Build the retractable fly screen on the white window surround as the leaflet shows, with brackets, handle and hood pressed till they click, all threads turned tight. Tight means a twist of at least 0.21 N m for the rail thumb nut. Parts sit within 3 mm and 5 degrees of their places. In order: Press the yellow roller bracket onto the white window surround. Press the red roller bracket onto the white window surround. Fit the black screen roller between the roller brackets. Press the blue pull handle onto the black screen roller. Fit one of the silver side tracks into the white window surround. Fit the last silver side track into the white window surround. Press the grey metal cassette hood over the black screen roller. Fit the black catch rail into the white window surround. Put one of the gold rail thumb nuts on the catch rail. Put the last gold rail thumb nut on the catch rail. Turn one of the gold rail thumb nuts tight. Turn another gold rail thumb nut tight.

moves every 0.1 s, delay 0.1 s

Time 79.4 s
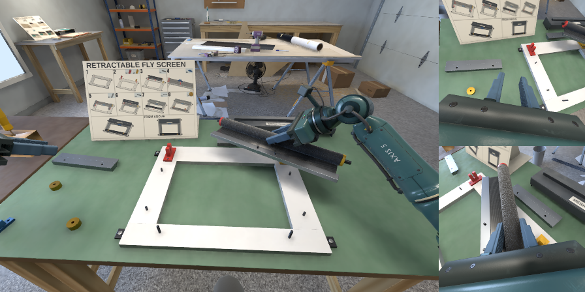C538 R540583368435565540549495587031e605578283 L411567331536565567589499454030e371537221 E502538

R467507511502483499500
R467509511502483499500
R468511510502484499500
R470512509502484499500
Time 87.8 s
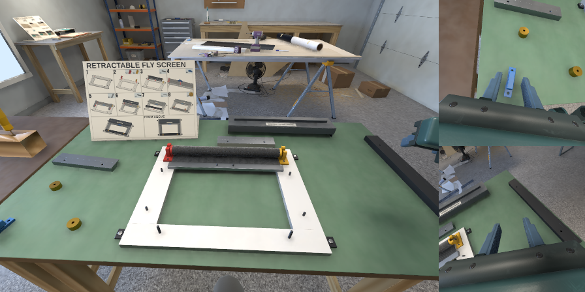C538 R615563331535564568589500455044e639546235 L371608308518574565596500474039e376540203 E502538

L501511504
L501506502
hold
L500500500
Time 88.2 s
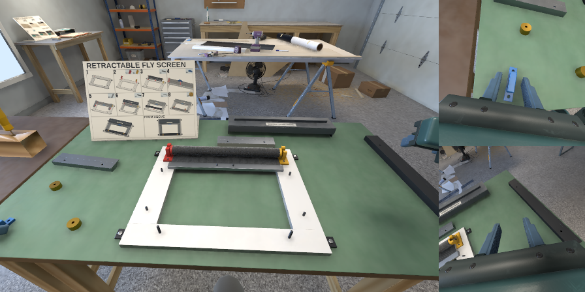C538 R615563331535564568589500455044e639546235 L371611309518573565596500474039e375540205 E502538

L500500500500500500461
hold
hold
hold
hold
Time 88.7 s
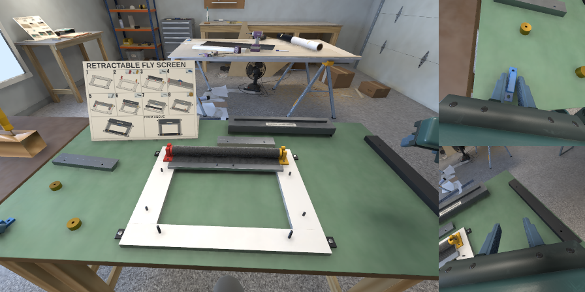C538 R615563331535564568589500455044e639546235 L371611309518573565596500474016e375540205 E502538

hold
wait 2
L507487503500502500500
L516475507500505500500
L530473511500510500500
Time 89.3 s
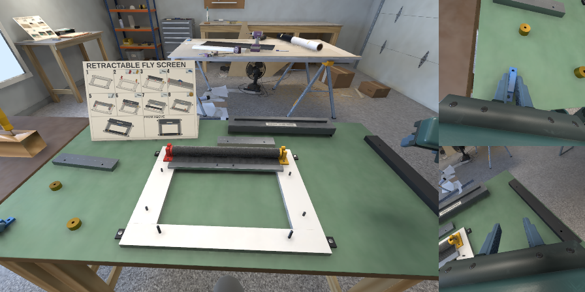C538 R615562331535564568589500455044e639546235 L374607310519573565596500471015e375539205 E502538

L541475516500514499500
R500500500 L547477519500515499500e494503517
L548479519500515500500e493506520
L549482519500515500500
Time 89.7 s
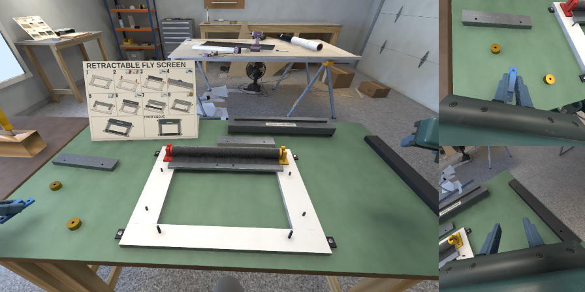C538 R615563331535564568589500455044e639546235 L392596317532573560588499453015e373539212 E502538

L549487520500515500500
L551492520501515499500
L551495520501515499500
L551498519500515500500
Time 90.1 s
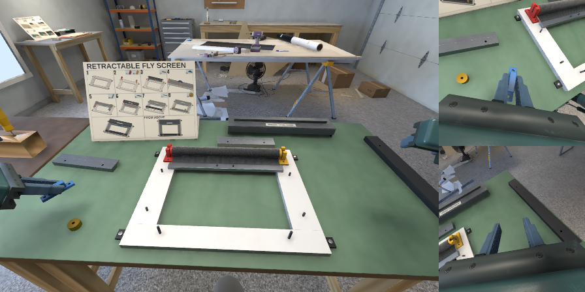C538 R615563331535564568589500455044e639546235 L414592326546573551575499434015e370541228 E502538

L550499520500515500500
L550499520500515500500
L550499519500514500500
L551500519500514500500
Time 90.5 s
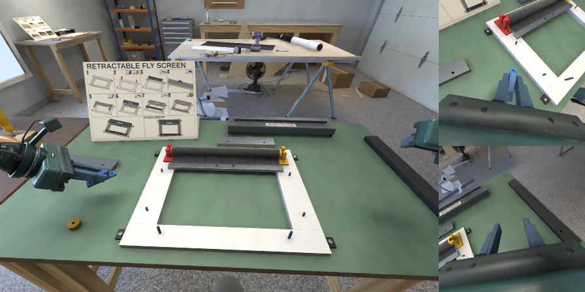C538 R615563331535564568589500455044e639546235 L437591334556573538557499418015e371544249 E502538

L550500519501515499500
L550500520501515499500
L550501519500514500500
L550502519500514500500e528505548
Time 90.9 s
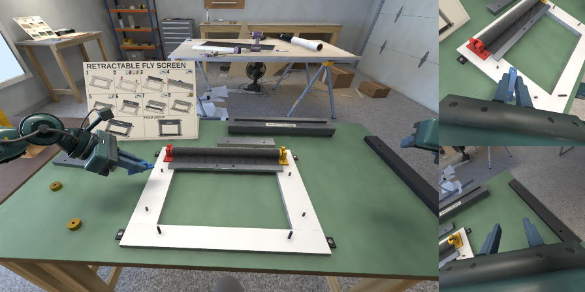C538 R615563331535564568589500455044e639546235 L459591343564573525537499407015e380547272 E502538

L550503519501515500500e532503546
L549503519501515500500
R500500500500501500500 L549504519500514500500
R500500500 L548506518500514499500
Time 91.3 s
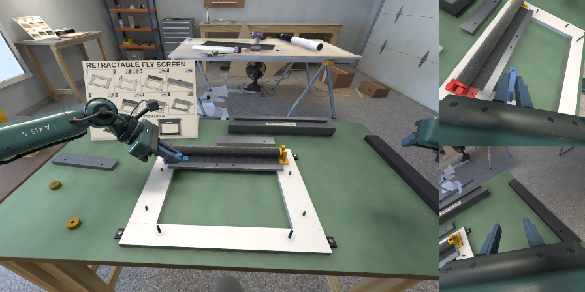C538 R615562331535564568589500454044e639547236 L481592351568573510515499401015e396548292 E502538

L544507516501513499500
L533506513501510500500
L523504509500507500500
L512502504500503500500
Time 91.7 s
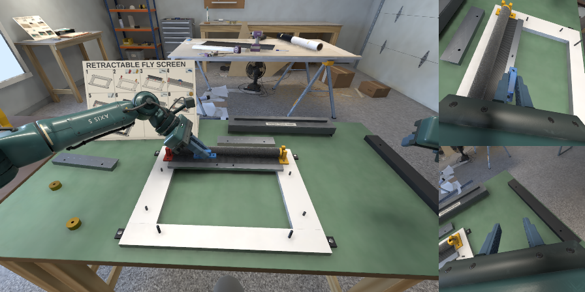C538 R615562331536564568589500454044e639547236 L499595358569573497497499400015e413552302 E502538

hold
hold
hold
L509503500
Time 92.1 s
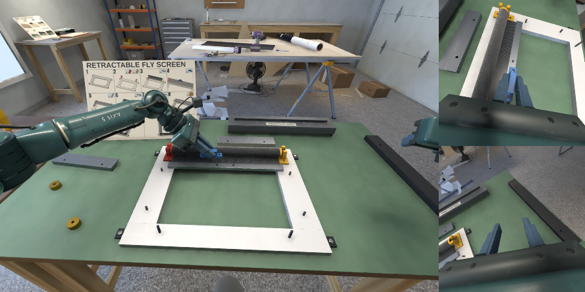C538 R615562331536564568589500454044e639547236 L501595358569573496495499400015e414552303 E502538

L519507500
L523509499501499501500
L521509499
L514508499500500501500
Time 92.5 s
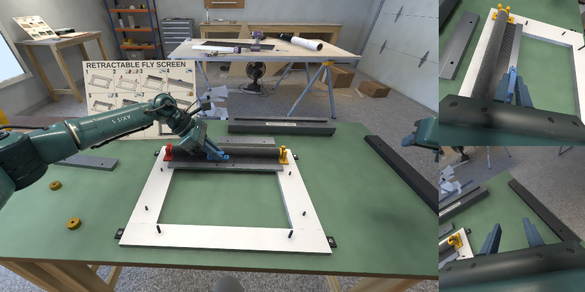C538 R615562331536564568589500454044e639547236 L508598358568573497496500400015e419553305 E502538

L506509500
L502506501
hold
hold
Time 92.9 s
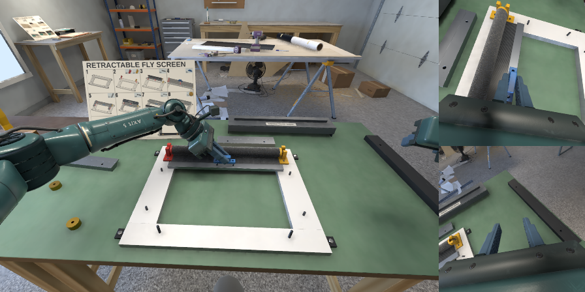C538 R615562331536564568589500454044e639547236 L511601358568574497496500400015e421554306 E502538

hold
L500501499
L500503499
L500505499
L500506499
